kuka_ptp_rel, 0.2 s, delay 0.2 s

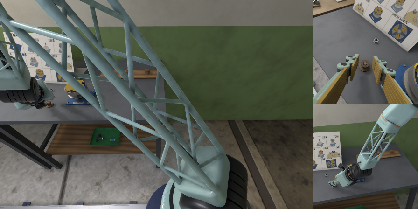R joints -30 35 121 -135 26 -24, 832 336 64, 72 5 -69, 7 -100 0, 42. Torso joints 28. Base. Camera 44 163 607, 55 -40 -74, -59 -81 0

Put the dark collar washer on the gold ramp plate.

PTP_REL {A1 0.22, A2 0.35, A3 0.09, A4 -1.73, A5 0.54, A6 1.23}
